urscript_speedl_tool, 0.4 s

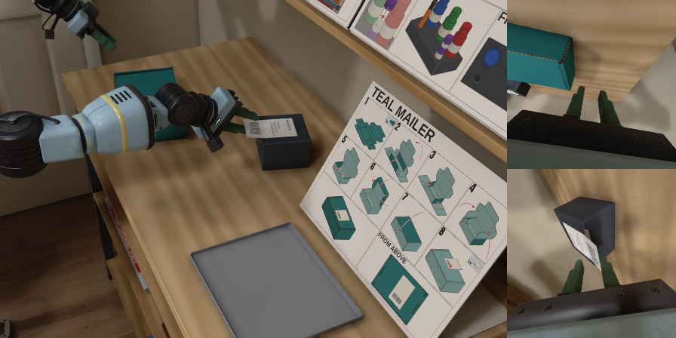R -14 751 1211, 68 52 51, -57 82 -7, 30. L -379 716 1552, 65 75 12, -18 -1 98, 26. Base. Camera 1667, 0 59 81, 100 0 0

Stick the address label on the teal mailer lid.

speedl(in_tool([-0.002, -0.002, -0.002, 0.00, 0.00, 0.00]), a=5) # right
rq_move(186) # right
speedl(in_tool([0.000, 0.000, 0.000, 0.00, 0.00, 0.00]), a=5) # left
rq_move(194) # left
set_base([0.000, 0.000, 0.000])
